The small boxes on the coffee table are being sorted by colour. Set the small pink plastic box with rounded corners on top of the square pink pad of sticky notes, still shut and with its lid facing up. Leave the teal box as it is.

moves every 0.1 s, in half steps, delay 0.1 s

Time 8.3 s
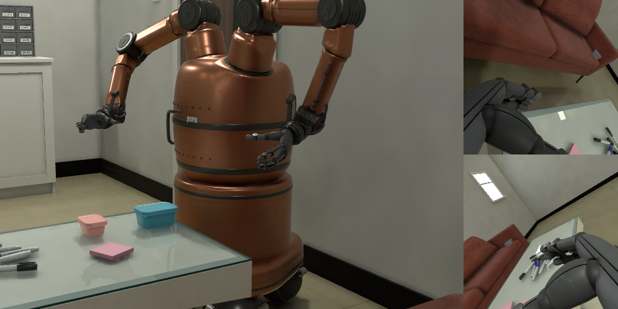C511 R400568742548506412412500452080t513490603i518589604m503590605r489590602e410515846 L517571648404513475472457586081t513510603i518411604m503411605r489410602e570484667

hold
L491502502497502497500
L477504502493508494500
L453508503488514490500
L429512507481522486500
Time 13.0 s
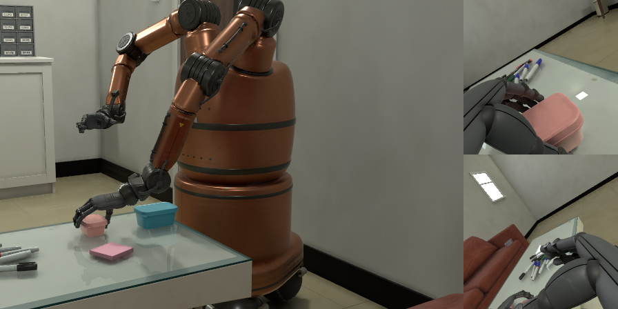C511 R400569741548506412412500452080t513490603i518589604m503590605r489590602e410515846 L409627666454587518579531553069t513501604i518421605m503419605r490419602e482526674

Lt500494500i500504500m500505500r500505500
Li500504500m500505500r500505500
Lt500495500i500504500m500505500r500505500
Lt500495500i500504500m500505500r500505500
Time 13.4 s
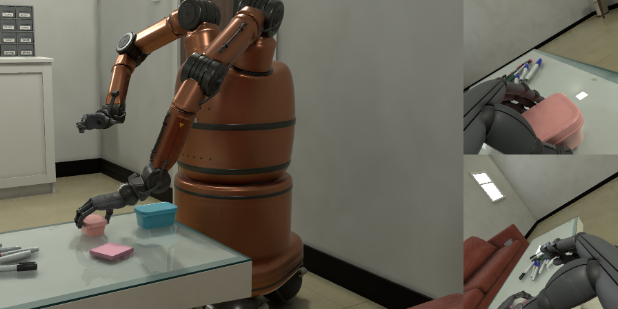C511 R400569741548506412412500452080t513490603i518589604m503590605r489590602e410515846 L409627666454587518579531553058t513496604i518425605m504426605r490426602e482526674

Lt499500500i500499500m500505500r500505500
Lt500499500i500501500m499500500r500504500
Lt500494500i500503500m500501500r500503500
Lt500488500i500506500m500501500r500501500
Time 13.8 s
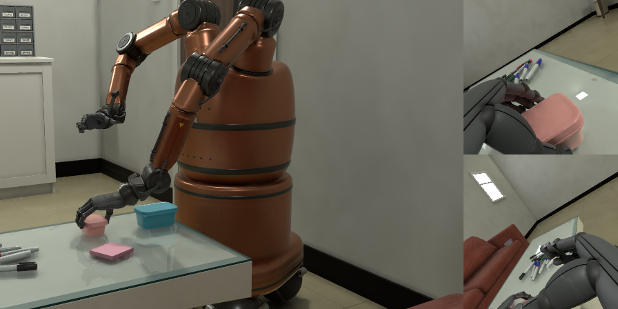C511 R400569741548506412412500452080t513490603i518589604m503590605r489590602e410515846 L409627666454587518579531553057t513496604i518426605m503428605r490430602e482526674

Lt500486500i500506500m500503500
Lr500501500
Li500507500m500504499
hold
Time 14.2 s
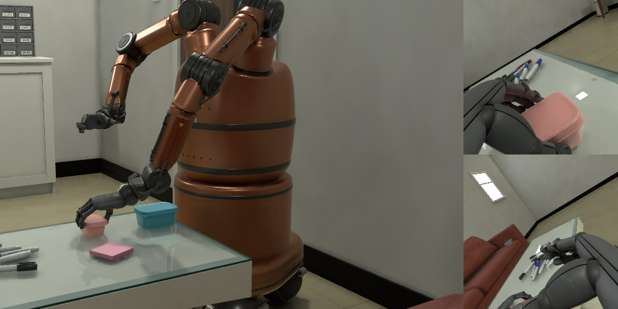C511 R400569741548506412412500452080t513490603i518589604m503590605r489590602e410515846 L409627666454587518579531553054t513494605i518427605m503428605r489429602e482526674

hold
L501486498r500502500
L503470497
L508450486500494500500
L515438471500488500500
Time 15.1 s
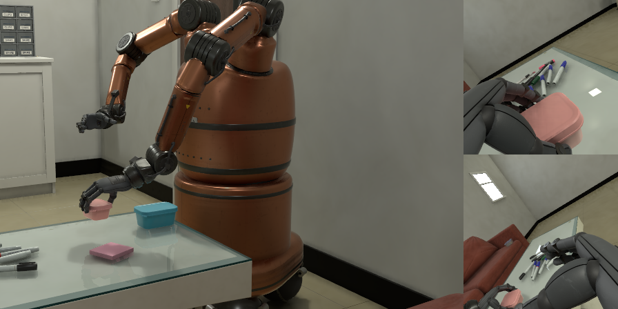C511 R400569741548506412412500452080t513490603i518589604m503590605r489590602e410515846 L416612652451587510569531565054t513494605i518427605m503428605r489430602e488511663

L544502417500476500500
L543508421500476500500
L536514431500480500500
L527518447500486500500
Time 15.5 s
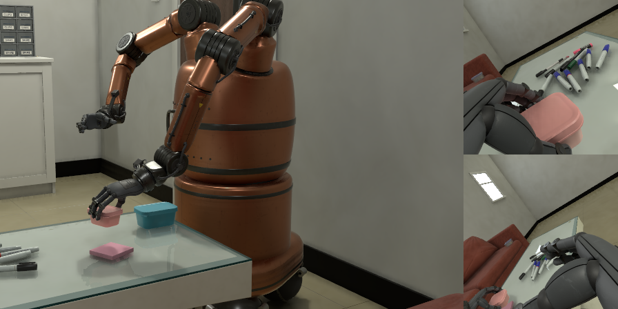C511 R400569741548506412412500452080t513490603i518589604m503590605r489590602e410515846 L425613634450587501556531577054t513494605i518427605m503428605r489430602e494513661

L518516466500490500500
L510512480
L504508493500498500500
hold
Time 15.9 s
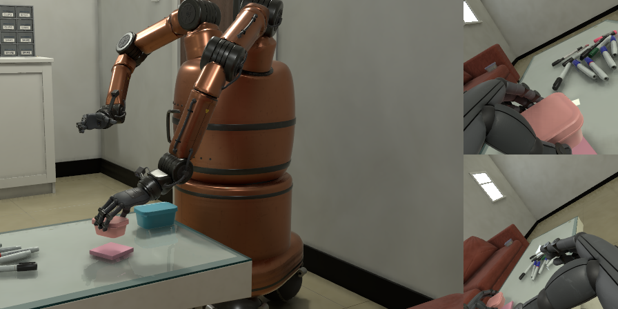C511 R400569741548506412412500452080t513490603i518589604m503590605r489590602e410515846 L428616627450587499552531580054t513494605i518427605m503428605r489430602e495517662

hold
hold
L500506500
L502514499502500499500
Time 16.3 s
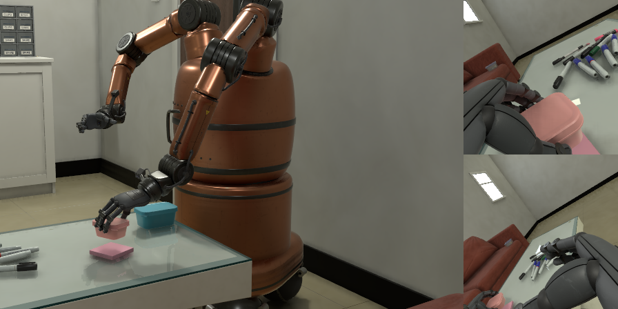C511 R400569741548506412412500452080t513490603i518589604m503590605r489590602e410515846 L428617627451587499552531580054t513494605i518427605m503428605r489430602e495517662

L502524499504500499500
L500528500506500500500
L500524500
L500518500
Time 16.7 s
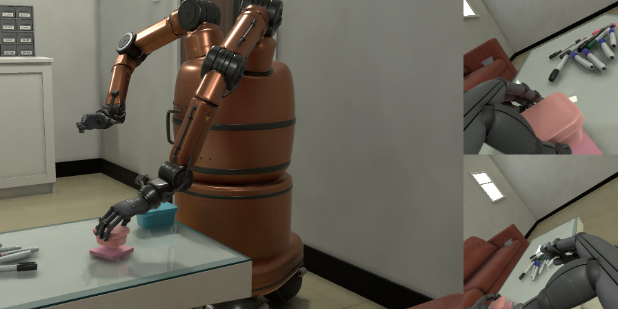C511 R400569741548506412412500452080t513490603i518589604m503590605r489590602e410515846 L428623627451587502552528581054t513494605i518427605m503428605r489430602e495523665

L502514501
L500508500
L500504500
hold
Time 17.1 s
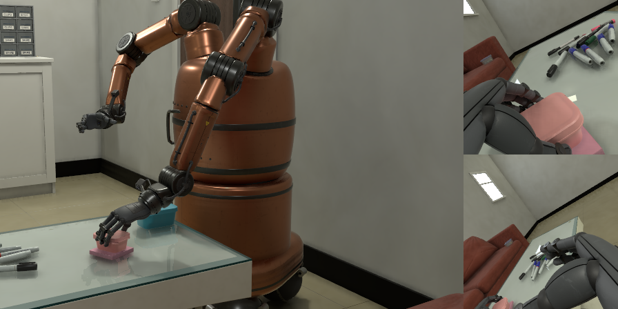C511 R400569742548506412412500452080t513490603i518589604m503590605r489590602e410515846 L429624627451587502552528581055t513495605i518426605m503427605r489430602e495525667

hold
Lt500491500i499505500m501503500
Lt500497500i500502500m500501500r500501500
Lt500501500i500499500m500499500r500499500
Lt500503500i500497500m500497500r500496500
Lt500505500i500495500m500495500r500494500
Lt500512499i500491500m500487500r500488500
Lm500489500r500489500
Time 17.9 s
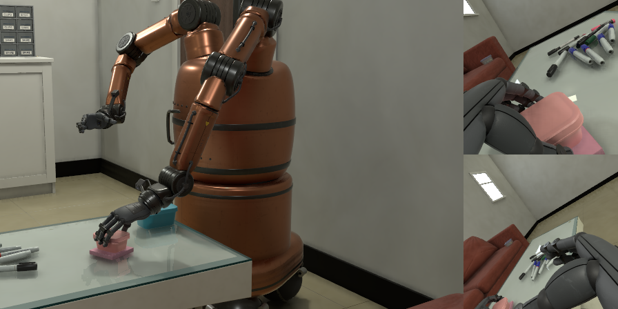C511 R400569741548506412412500452080t513490603i518589604m503590605r489590602e410515846 L429625627451587502552528581067t513500605i518420605m503421605r489423602e495526667

Lt500507500i500495500m500493500r500491500
Li500497500
hold
L500496500t500503499i500496499m500496500r500495500
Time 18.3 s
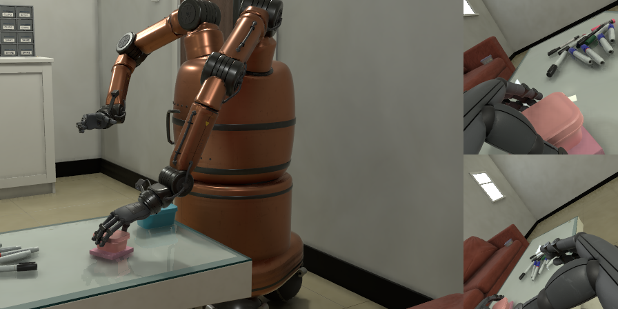C511 R400569741548506412412500452080t513490603i518589604m503590605r489590602e410515846 L429624627451587502552528581081t513508604i518414605m503414605r489414603e495526667

L504486499t500503499
L511472499
L521450500
L528430504
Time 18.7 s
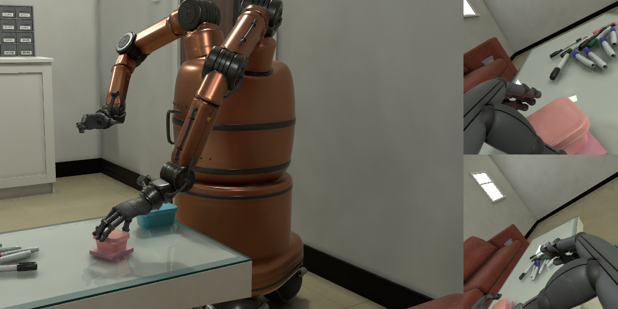C511 R400569741548506412412500452080t513490603i518589604m503590605r489590602e410515846 L431618627451587501552528581081t513510603i518411604m503411605r489410602e497518662

L536420512
L541422524502502501500
L538434527
L530448527
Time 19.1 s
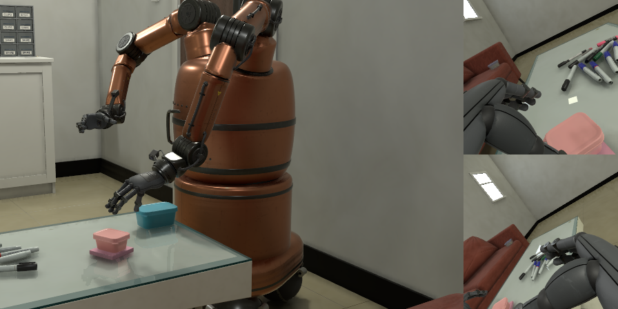C511 R400569742548506412412500452080t513490603i518589604m503590605r489590602e410515846 L439602630451587502552528581081t513510603i518411604m503411605r489410602e503499654

L521466522
L515480515
L507492506
L501498502
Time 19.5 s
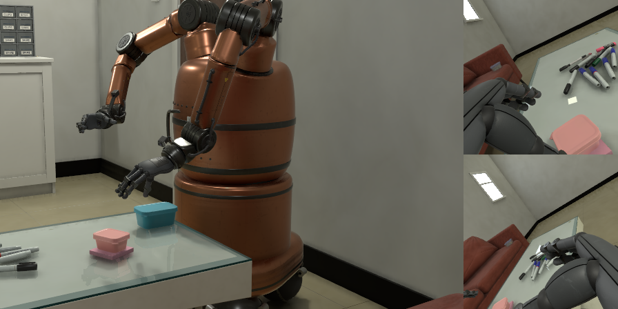C511 R400569741548506412412500452080t513490603i518589604m503590605r489590602e410515846 L442597634451587502552527581081t513510603i518411604m503411605r489410602e505493653

hold
hold
hold
hold
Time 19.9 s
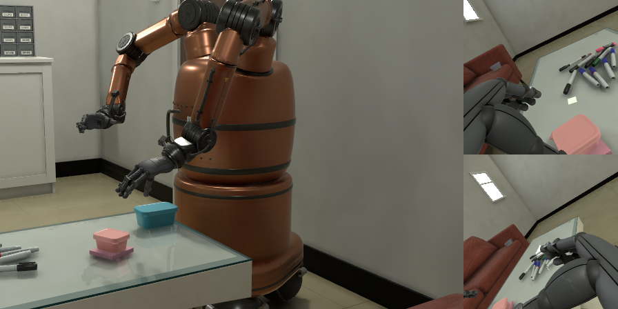C511 R400569741548506412412500452080t513490603i518589604m503590605r489590602e410515846 L442597634451587502552527581081t513510603i518411604m503411605r489410602e505493653

hold
hold
hold
hold
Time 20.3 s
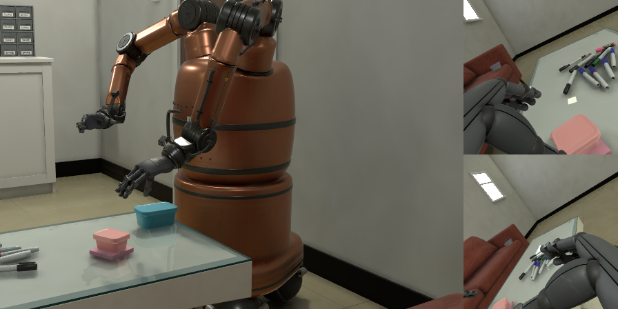C511 R400569741548506412412500452080t513490603i518589604m503590605r489590602e410515846 L442597634451587502552527581081t513510603i518411604m503411605r489410602e505493653

done
